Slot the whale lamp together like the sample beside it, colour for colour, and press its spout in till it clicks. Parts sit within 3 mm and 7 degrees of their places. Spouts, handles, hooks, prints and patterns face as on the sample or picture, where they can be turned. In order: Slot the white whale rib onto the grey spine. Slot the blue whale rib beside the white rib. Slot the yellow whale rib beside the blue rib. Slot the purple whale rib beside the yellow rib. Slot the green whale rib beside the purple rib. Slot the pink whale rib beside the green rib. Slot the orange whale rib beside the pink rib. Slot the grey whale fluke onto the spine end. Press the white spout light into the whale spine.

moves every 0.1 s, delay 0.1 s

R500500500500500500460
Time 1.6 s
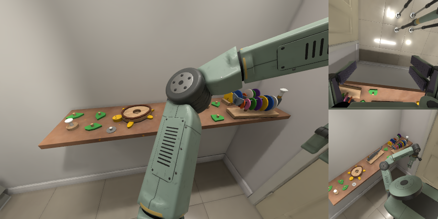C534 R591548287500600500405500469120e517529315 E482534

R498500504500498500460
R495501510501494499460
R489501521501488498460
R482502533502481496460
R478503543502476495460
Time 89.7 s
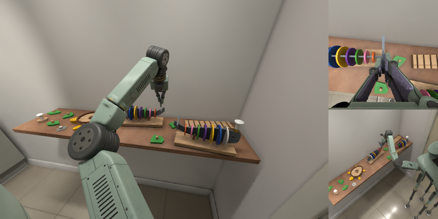C528 R496558395502590544600500494005e453555307 E530528

R499514500500501500500
R499518500
R499517500
R499512500
R499506500
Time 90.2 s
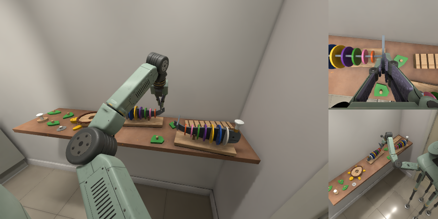C528 R496565395503590544600500493005e451559306 E530528

R500504500
hold
hold
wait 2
R501501500
R501502499
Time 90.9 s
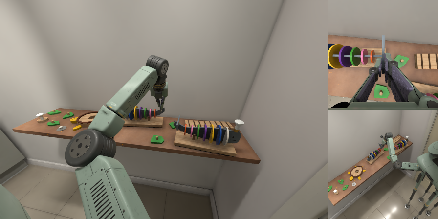C528 R495566395503590544600500493005e450560306 E530528

R501504499
R501505500
R500506500
R500508500
R499511500
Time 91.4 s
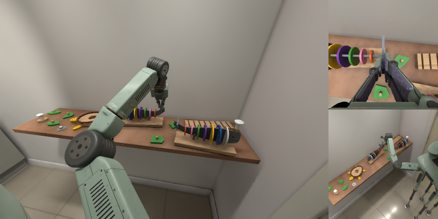C528 R496568395503590544600500493005e449562306 E530528

R499512500499500500500
R499511500498500500500
R499507500
hold
R499503500499500500500
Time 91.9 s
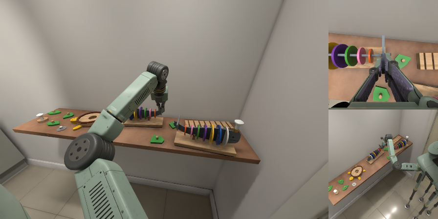C528 R496572395503590544600500493005e448564306 E530528

R499501500
hold
hold
R500501500500499500510
hold
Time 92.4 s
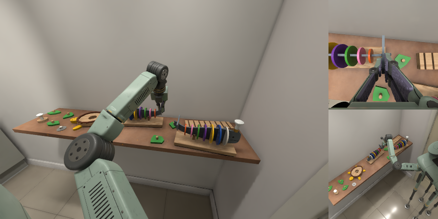C528 R496572395503590544600500493005e448564306 E530528

hold
hold
hold
hold
R500497500
R500493500
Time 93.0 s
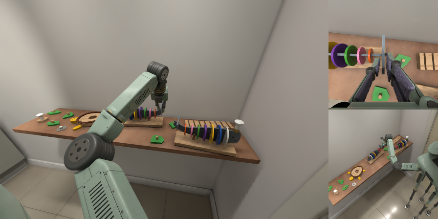C528 R496572395503590544600500494016e448564306 E530528

R500485500
R500478500
R500476500500501500531
R500481500
R500489500
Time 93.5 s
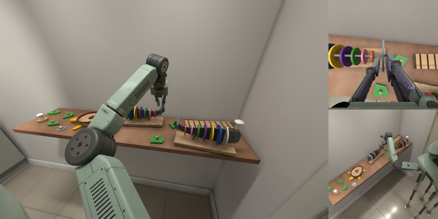C528 R496564395503590544600500493016e451559306 E530528

R500496500
hold
hold
hold
hold
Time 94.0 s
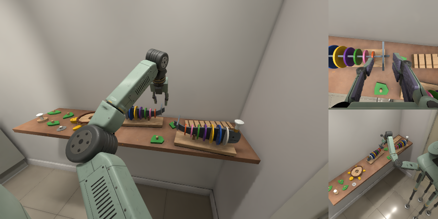C528 R496561395503590544600500493047e452557306 E530528

hold
B500502502
B500505506
B500510512
B501516519
B501522525
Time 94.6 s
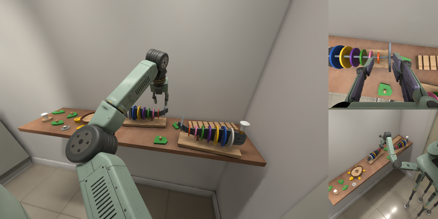C528 R496561395503590544600500493047e453557306 E530528

B501526531
B501530537
B501534541
B501538545
B500540547
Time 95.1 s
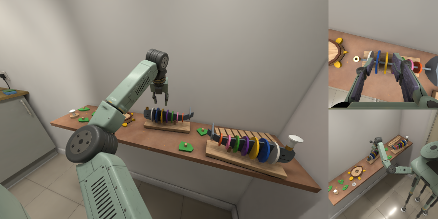C528 R496561395503590544600500493047e455557306 E530528

B500542551
B501542551
B501543551
B501543551
B500542550
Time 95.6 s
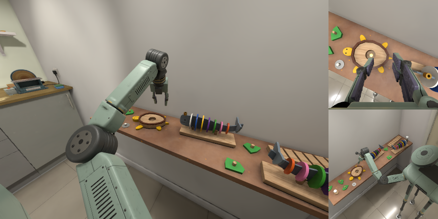C528 R496561395503590544600500493047e455557305 E530528

B500540549
B500537545
B501534541
B501531537
B501526531
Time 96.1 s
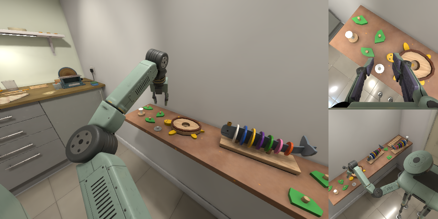C528 R496561395503590544600499493047e455557306 E530528

B501522526
B501516520
B501511513
B500506507
hold
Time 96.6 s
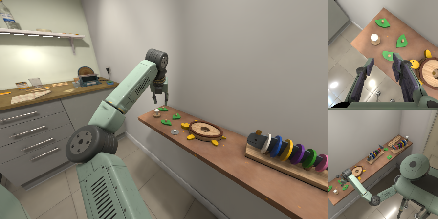C528 R496561395503590544600500493047e452557306 E530528

hold
hold
hold
hold
hold
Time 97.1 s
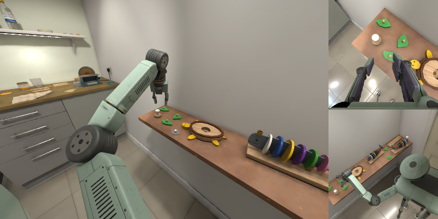C528 R496561395503590544600500493047e452557306 E530528

R500501501
R499504505500502500500
R497509511500504500500
R495516522501507500500
R493523532501510500500
R491528538502513500500
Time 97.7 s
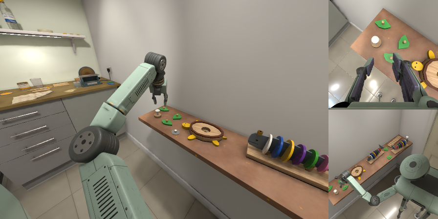C528 R494565400506590544599500487047e452559308 E530528

R490530540502514499500
R491529539502513499500
R492526535502512500500
R494519525502509500500
R496512516502505500500
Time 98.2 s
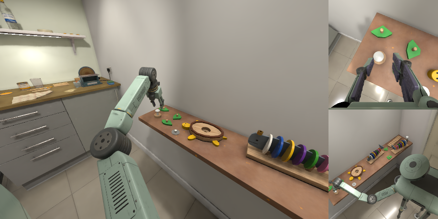C528 R490580420517589543593499464047e460567316 E530528

R498504508
R499501503501501500500
hold
R500500500500500500500
hold
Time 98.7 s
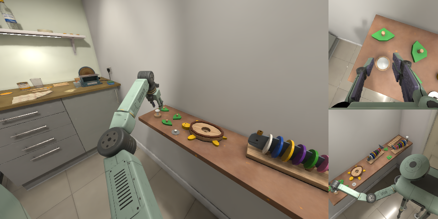C528 R489583424519588543592499460047e462568318 E530528

hold
R500504500
R500509500
R500516501
R500519501
R499517500
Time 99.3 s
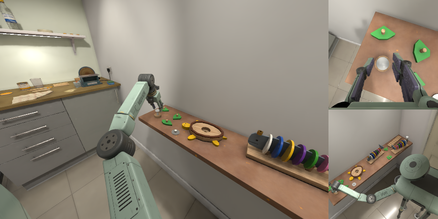C528 R489588424519588543591500460047e461570317 E530528

R500512500
R500507500
hold
hold
R500499499500500500460
R500500500500500500460
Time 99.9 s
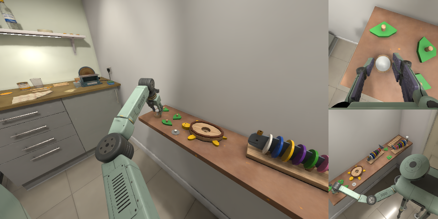C528 R489592424519588543592500460047e459573317 E530528

R500500500500500500460
R500500500500500500460
R500500500500500500464
hold
hold
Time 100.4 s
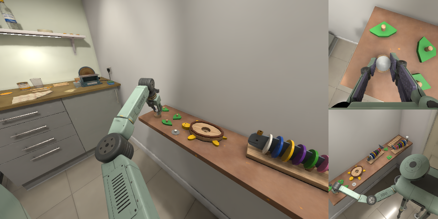C528 R489592424519588543592500460033e459573317 E530528

hold
hold
hold
R500492500
R500482500
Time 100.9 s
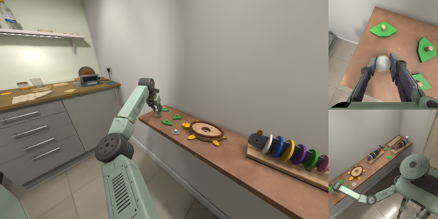C528 R489592424519588543592500460032e459573317 E530528

R501467499
R504459497
R515458489500501500500
R527467481500503500500
R536479473500503500500
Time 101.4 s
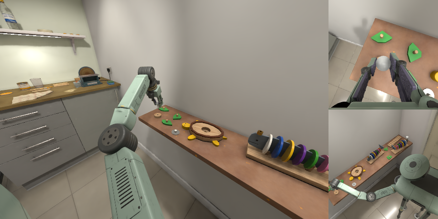C528 R491576422520588543591499459032e464563318 E530528

R541489469500504500500e492503497
R544494468500504500500
R544495468499504500500
R544495468499504499500
R545494468499504499500
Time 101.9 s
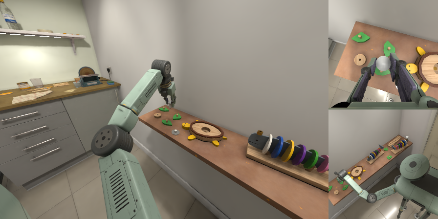C528 R513569406522588542589501454032e460563315 E530528

R546494467499505499500
R545494467499505500500
R545495467499504500500
R545494468500504500500
R544494468500504500500e515495507
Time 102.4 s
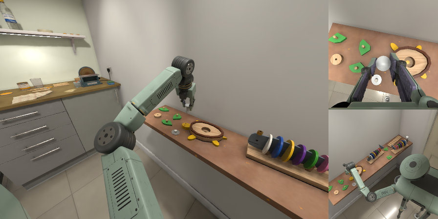C528 R537565389525588540585500447032e463561316 E530528

R544494467499504499500e517495508
R545494467499504499500e520492508
R544494469500504500500e521490507
R544494469500504500500e523490507
R544494468500504500500e525490507
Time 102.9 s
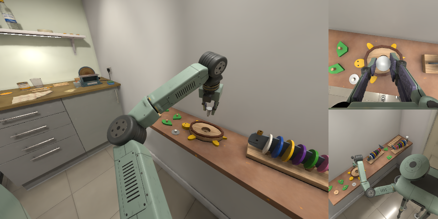C528 R560562372528588538581500441032e473556320 E530528

R544494468500504500500
R544494468500504499500
R544494468500504499500
R544494467500505500500
R543494469500504500500
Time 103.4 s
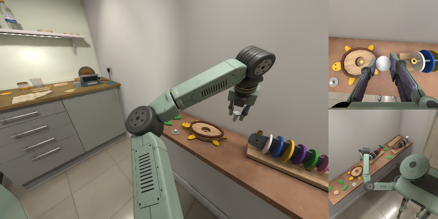C528 R584559354531588536577500436032e487550323 E530528

R538495473499503499500
R529496479499503499500
R519497485
R509499493500501500500
hold
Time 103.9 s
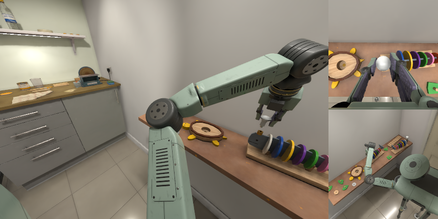C528 R602556341533588534573500431032e502544323 E530528

hold
hold
R500502501500500499500
R499506503499501498500
R499509503
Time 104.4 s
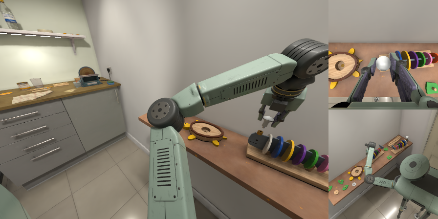C528 R603557341533588534572499431032e502544323 E530528

R500510502499500499500
R500508500
R500505500
hold
hold
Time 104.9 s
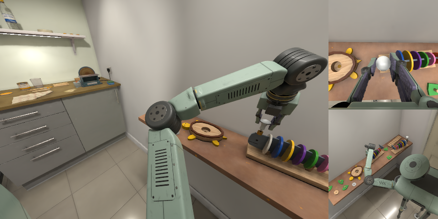C528 R602561341535588532572497431032e500547324 E530528

hold
R500502500
R500505500
R500506500
R500505500e500506503
R500503500
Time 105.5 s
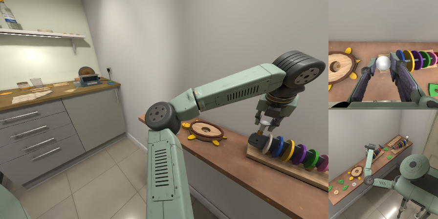C528 R602563341535588532572497431032e500548325 E530528

hold
hold
hold
R500503500500503501500
R500506500500506502500
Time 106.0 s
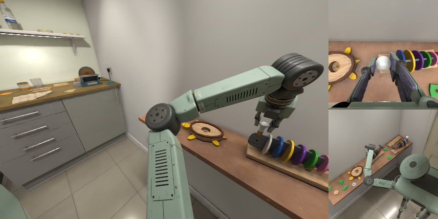C528 R602564341535588532572497431032e500550325 E530528

R499510500499504502500
R498514501498501503500
R498518501497500504500
R498522501496500505500
hold
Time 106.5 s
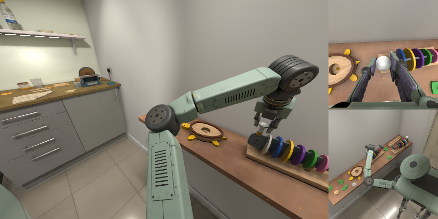C527 R603565342536588531568498427032e500551326 E530528

hold
R498515500498500503500
R499509500499500502500
R500503501499500501500
R500498500500500500500
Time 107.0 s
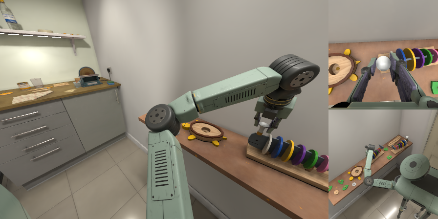C528 R603564342535588531568498427032e500550326 E530528

R500497500
hold
hold
R500493500
R500490500
R499488499
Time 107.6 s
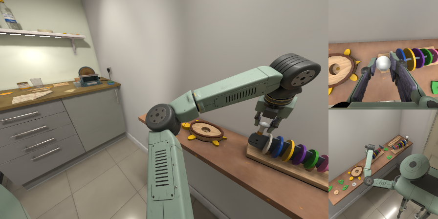C528 R603564341535589531568498427032e500550325 E530528

R499489499
R499491499499500497500
hold
R499493498497500494500
R499493499496500494500
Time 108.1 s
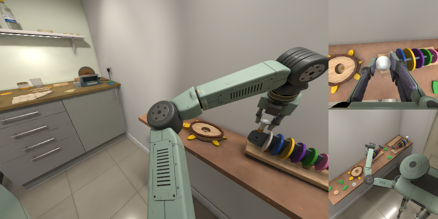C528 R602561342532589533568502427032e501547324 E530528

hold
R500497499497500495500
R500497498497500495500
R499496499496500495500
R499495499496500495500
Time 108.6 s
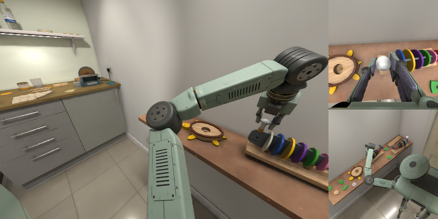C528 R602560341535588532568500427032e501547324 E530528

hold
hold
hold
hold
R499499499
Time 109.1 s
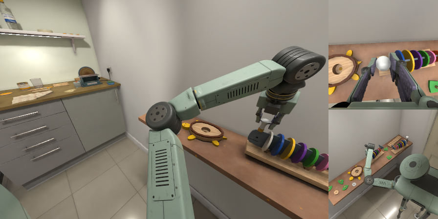C528 R602560342536588531568498427032e500548324 E530528

R499502499
R499504499
R500505498
R500505498
R500505499
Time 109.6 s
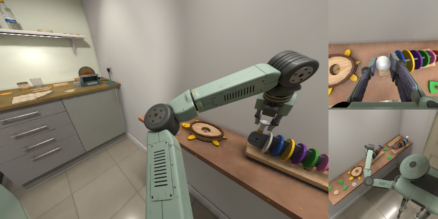C528 R602562341538588530568496427032e499550325 E530528

hold
hold
hold
R499500497
R497500496
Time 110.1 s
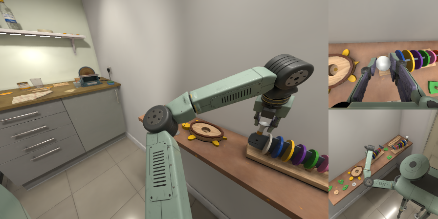C528 R602564342539587529568494427032e498552326 E530528

R496499496
R496498496
hold
R498498499
hold
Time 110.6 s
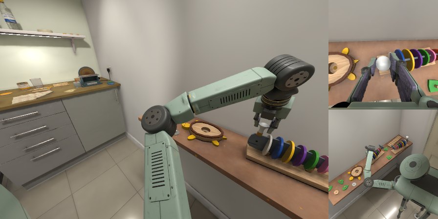C528 R601564340539587529568494427032e497552326 E530528

hold
R498498499
R497498498501500500500
R497498497
R497497498501500500500
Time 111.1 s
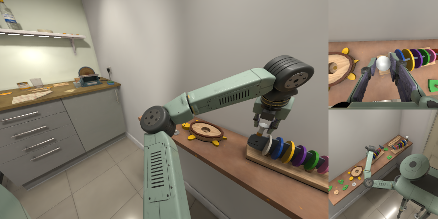C528 R601564339540587530568494427032e496552326 E530528

hold
hold
hold
R499501500503500504516
hold
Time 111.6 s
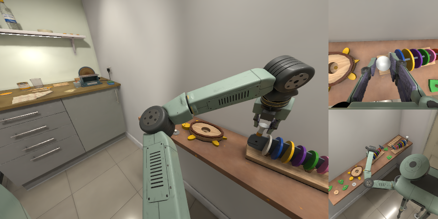C528 R600564339540586531568495427032e495552325 E530528

R500500499501500502500
hold
hold
hold
R500499499
R500495500
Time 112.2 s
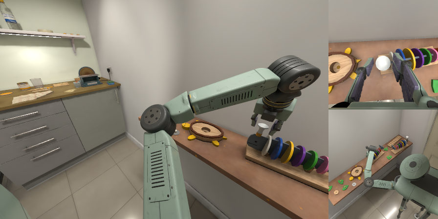C528 R600564339537587533568498427048e496551325 E530528

R500488500
R499477499
R497470497
R489473490e500490495
R482479484e491494495
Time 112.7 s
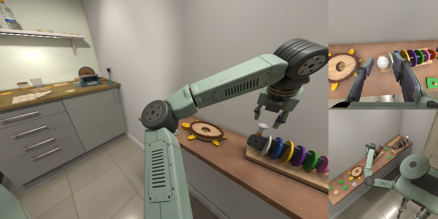C528 R599554338537587533568498427048e498546323 E530528

R482488485
R488494490
R494499495
hold
hold
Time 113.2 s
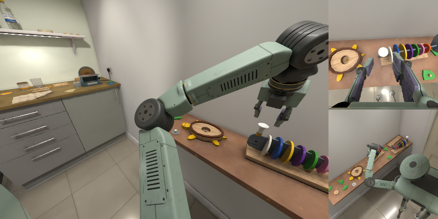C528 R592549333537587533568499427048e493544321 E530528

hold
hold
hold
hold
hold
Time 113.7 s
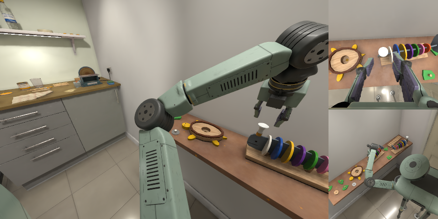C528 R592549333537587533568499427048e493544321 E530528

hold
hold
hold
hold
hold
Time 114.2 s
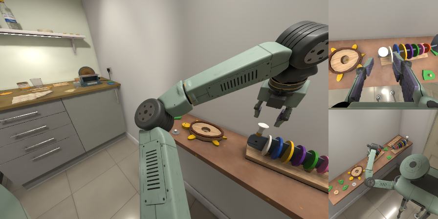C528 R592549333537587533568499427048e493544321 E530528

done
